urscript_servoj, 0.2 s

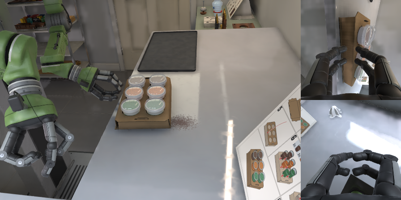R joints 36 -31 50 94 138 85 -92, 410 -529 181, 35 -61 -71, -87 -50 0, 0, tips 0 0 147, 18 11 108, -18 11 108, -18 -11 108. L joints -70 -22 21 86 93 90 61, 389 -38 48, 86 9 -50, 50 5 86, 20, tips 18 19 147, 18 -18 147, -18 -18 146, -18 18 146. Torso joints 826. Base. Camera 702 -804 545, -19 80 -56, 98 17 -9
servoj([0.6343, -0.5334, 0.8722, 1.6433, 2.4085, 1.4897, -1.6053]) # right
rq_move(255) # right
set_thumb([0.000, 0.000, 0.147]) # right
set_index([0.018, 0.011, 0.108]) # right
set_middle([-0.018, 0.011, 0.108]) # right
set_ring([-0.018, -0.011, 0.108]) # right
servoj([-1.2244, -0.3779, 0.3646, 1.4983, 1.6312, 1.5646, 1.0601]) # left
rq_move(214) # left
set_thumb([0.018, 0.019, 0.147]) # left
set_index([0.018, -0.018, 0.147]) # left
set_middle([-0.018, -0.018, 0.146]) # left
set_ring([-0.018, 0.018, 0.146]) # left
set_torso([0.826])
set_base([0.000, 0.000, 0.0000])

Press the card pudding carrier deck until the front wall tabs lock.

set_index([0.018, 0.011, 0.109]) # right
servoj([-1.2159, -0.3734, 0.3566, 1.4900, 1.6382, 1.5455, 1.0741]) # left
rq_move(213) # left
set_middle([-0.018, -0.018, 0.147]) # left
set_ring([-0.018, 0.019, 0.147]) # left
set_base([0.000, 0.000, 0.0001])
